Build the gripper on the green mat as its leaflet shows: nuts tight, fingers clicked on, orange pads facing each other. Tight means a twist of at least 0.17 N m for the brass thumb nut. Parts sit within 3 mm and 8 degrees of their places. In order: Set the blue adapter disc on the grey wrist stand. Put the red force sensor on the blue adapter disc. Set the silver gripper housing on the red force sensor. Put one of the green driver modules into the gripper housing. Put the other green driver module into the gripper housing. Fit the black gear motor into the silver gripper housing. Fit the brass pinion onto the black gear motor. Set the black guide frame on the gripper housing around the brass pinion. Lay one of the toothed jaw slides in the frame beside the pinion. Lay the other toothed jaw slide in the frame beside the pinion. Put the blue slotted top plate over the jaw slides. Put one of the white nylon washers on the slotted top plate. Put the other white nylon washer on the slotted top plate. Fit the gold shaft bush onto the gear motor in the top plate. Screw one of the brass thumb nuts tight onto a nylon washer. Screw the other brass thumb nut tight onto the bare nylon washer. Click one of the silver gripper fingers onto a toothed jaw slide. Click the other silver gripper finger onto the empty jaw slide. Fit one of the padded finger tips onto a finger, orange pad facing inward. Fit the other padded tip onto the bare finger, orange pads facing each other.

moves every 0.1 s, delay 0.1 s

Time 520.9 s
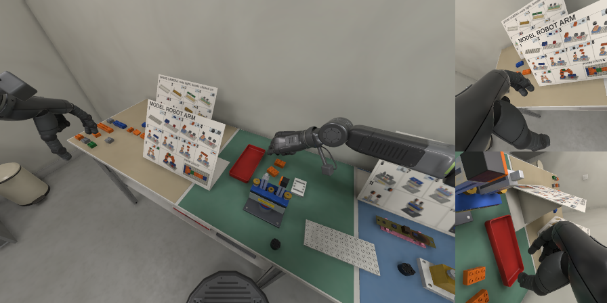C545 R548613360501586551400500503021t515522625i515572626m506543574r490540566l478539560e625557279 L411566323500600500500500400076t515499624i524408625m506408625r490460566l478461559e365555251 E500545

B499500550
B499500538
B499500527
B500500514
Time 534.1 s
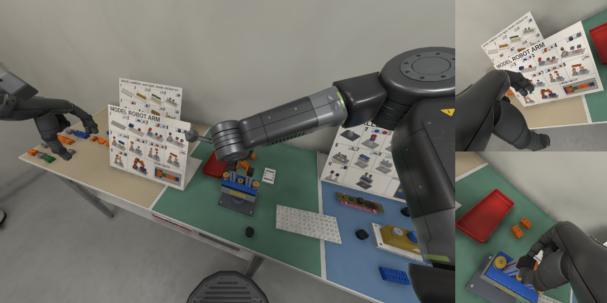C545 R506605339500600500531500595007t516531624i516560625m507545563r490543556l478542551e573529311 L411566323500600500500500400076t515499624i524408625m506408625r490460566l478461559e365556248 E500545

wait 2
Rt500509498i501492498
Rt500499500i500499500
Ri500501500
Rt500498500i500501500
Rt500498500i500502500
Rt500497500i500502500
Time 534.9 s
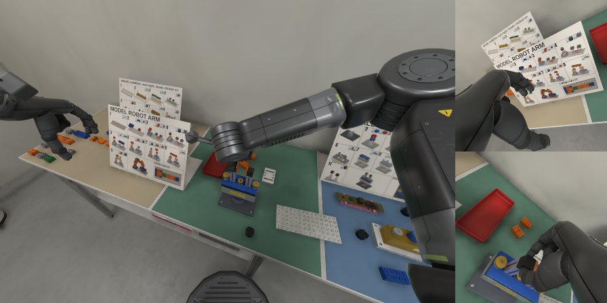C545 R506606338500600500531500595010t516529624i515562626m507545563r490543556l478542551e572530311 L411566323500600500500500400076t515499624i524408625m506408625r490460566l478461559e365556248 E500545

Rt500495500i500507500m500498503r500498504l500499503
Rt500497500i500506500m500499503r500499504
Rm500499507r500498507l501498506
Rt499500500m500499507l500499504
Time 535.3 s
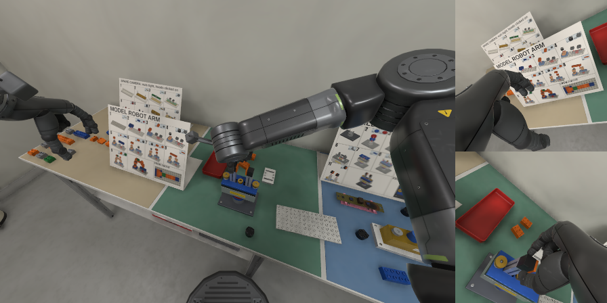C545 R506606338500600500531500595017t516525624i515569626m507544566r490542559l478541553e572530311 L411566323500600500500500400076t515499624i524408625m506408625r490460566l478461559e365556248 E500545

R501493499m500500506r500500503l500500503
R501482499m500500502r500500502l500500502
R501471500m499500502r500500502
R501466499
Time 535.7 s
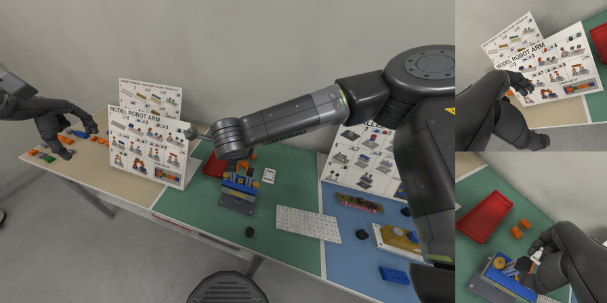C545 R506602338500600500531500595017t515524624i515569626m507543572r490541564l478540558e573529311 L411566323500600500500500400076t515499624i524408625m506408625r490460566l478461559e365556248 E500545

R502472499m500500502r500500502l500500501
R502485499
hold
R501499500l501499501
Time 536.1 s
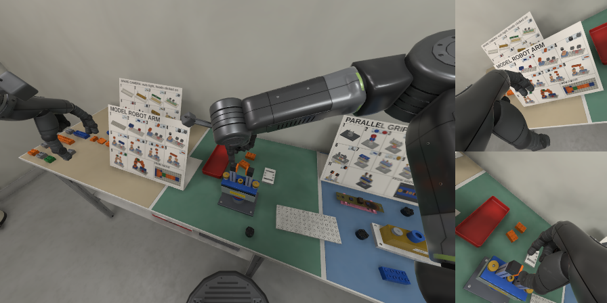C545 R506593338500600500531500595017t515524624i516570626m506543574r490541566l478540559e575524309 L411566323500600500500500400076t515499624i524408625m506408625r490460566l478461559e365556248 E500545

hold
hold
hold
R503485499e501490495
R507471498e507483490
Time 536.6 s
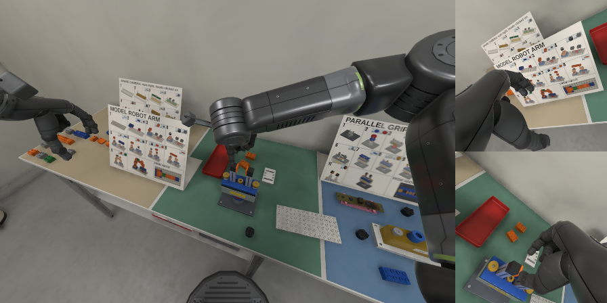C545 R506593339500600500531500595017t515524624i516570626m507543574r490541566l479539560e575524309 L411566323500600500500500400076t515499624i524408625m506408625r490460566l478461559e365555248 E500545

R522466495e523482485
R540472492e540488480
R554479490
R559485490
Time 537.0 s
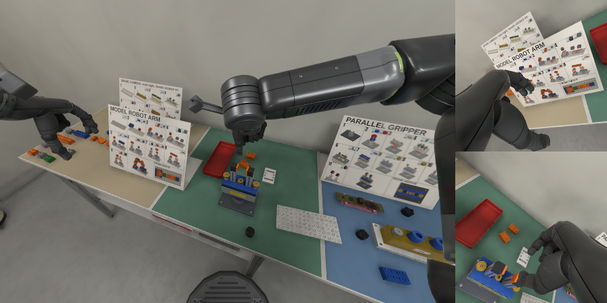C545 R513583337500600500531500595017t515524624i516570626m507543574r490541566l479539560e584518303 L411566323500600500500500400076t515499624i524408625m506408625r490460566l478461559e365556248 E500545

R559487490
R559488490e552507464
R559487489e552510459
R559487489e549513455
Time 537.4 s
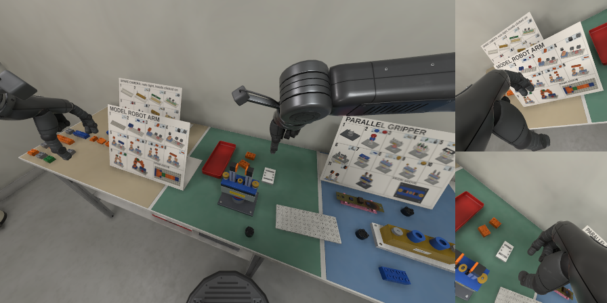C545 R536577334499600500531500595017t515524624i516570626m507543574r490541566l479539560e605519291 L411565323500600500500500400076t515499624i524408625m506408625r490460566l478461559e364555248 E500545

R559487489
R560488490
R560488490
R559488490
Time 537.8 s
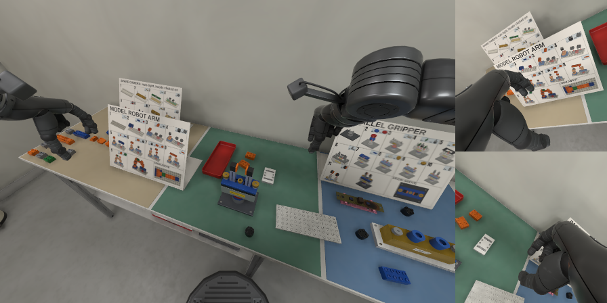C545 R559572330499600500531500595017t515524624i516570626m507543574r490541566l479539560e624527273 L411565323500600500500500400076t515499624i524408625m506408625r490460566l478461559e364555248 E500545

R557487490
R554488491
R547490492
R538492494
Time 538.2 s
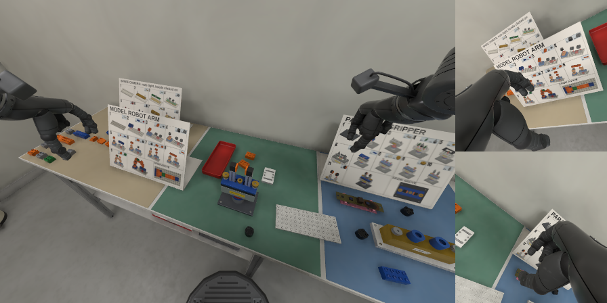C545 R581567326499600500531500595017t515524624i516570626m507543574r490541566l479539560e634539255 L411565323500600500500500400076t515499624i524408625m506408625r490460566l478461559e364555248 E500545

R522496497
hold
R500499501
hold
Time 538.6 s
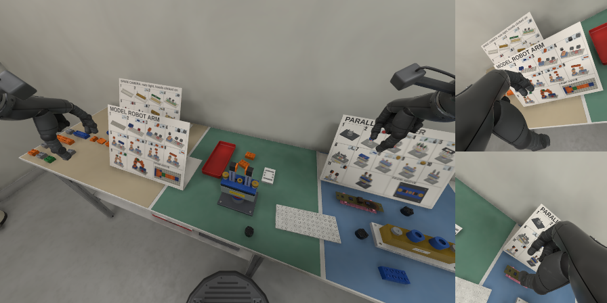C545 R591566325500600500531500595017t515524624i516570626m507543574r490541566l479539560e637544248 L410565323500600500500500400076t515499624i524408625m506408625r490460566l478461559e364555248 E500545

hold
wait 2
R500500501
R499500501
hold
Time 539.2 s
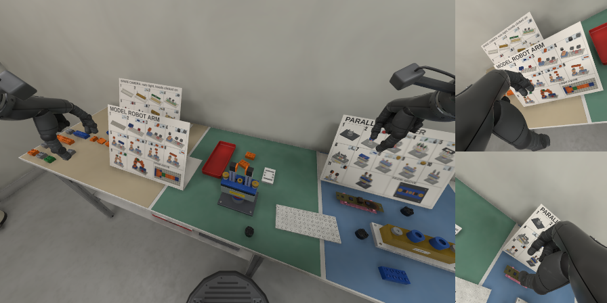C545 R591565325500600500531500595017t515524624i516570626m507543574r490541566l479539560e637544249 L411565323500600500500500400076t515499624i524408625m506408625r490460566l478461559e364555248 E500545

hold
hold
hold
hold
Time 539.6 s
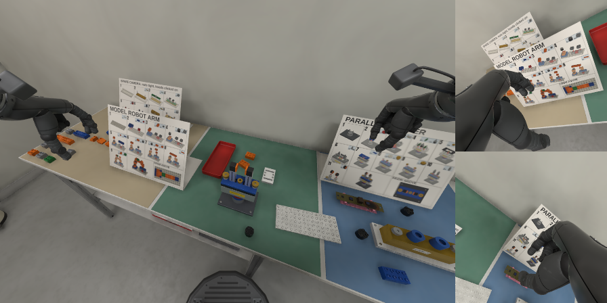C545 R591566325500600500531500595017t515524624i516570626m507543574r490541566l479539560e637544249 L411565323500600500500500400076t515499624i524408625m506408625r490460566l478461559e364555248 E500545

hold
hold
hold
hold
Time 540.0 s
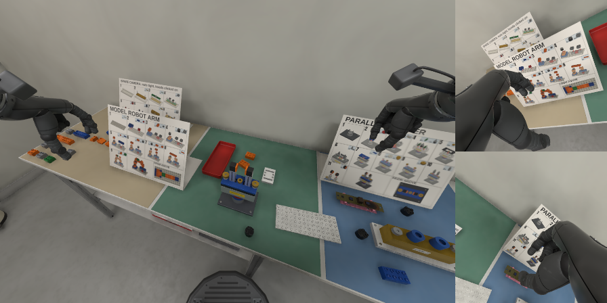C545 R591566325500600500531500595017t515524624i516570626m507543574r490541566l479539560e637544249 L411565323500600500500500400076t515499624i524408625m506408625r490460566l478461559e364555248 E500545

done
